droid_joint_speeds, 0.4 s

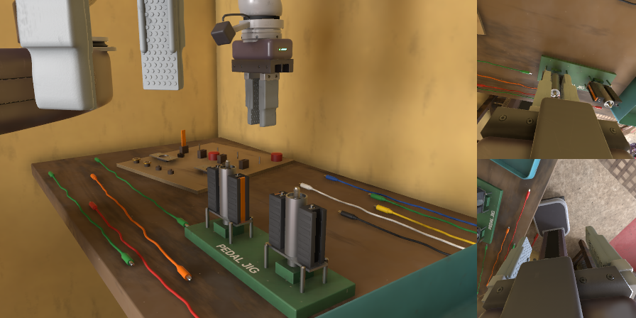R joints -16 -6 30 116 0 39 15, 331 -113 288, 0 0 -100, 0 -100 0, 94. L joints 29 7 37 115 1 20 24, 310 327 194, 1 0 -100, 81 -58 1, 20. Torso joints 829. Base. Camera 470 -338 304, -28 93 -25, 96 29 -1

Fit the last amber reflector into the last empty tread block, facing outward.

[0.00, 0.00, 0.00, 0.00, 0.00, 0.00, 0.00, 0.00, 0.74, 0.23, -0.07, -0.28, 0.00, 0.05, -0.69, 0.79, 0.000, 0.000, 0.000, 0.000]
